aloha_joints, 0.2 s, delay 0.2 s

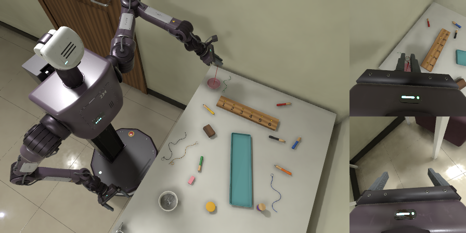R joints -33 34 -38 85 30 -7 -118, 255 -260 535, 68 -1 -73, -32 -90 -28, 110. L joints 76 124 -85 122 -39 -21 -64, 379 608 991, 61 42 -67, 57 -82 0, 14. Torso joints 694. Base. Camera 652 -212 1954, -27 38 -89, 84 55 -2
[1.329, 2.172, -1.476, 2.130, -0.678, -0.368, -1.121, 0.13, -0.579, 0.587, -0.658, 1.477, 0.522, -0.123, -2.053, 1.00, 0.694, 0.000, 0.000, 0.000]

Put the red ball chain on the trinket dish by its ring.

[1.307, 2.084, -1.728, 2.057, -0.434, -0.433, -1.209, 0.12, -0.573, 0.581, -0.659, 1.464, 0.520, -0.118, -2.052, 1.00, 0.697, 0.000, 0.000, 0.000]
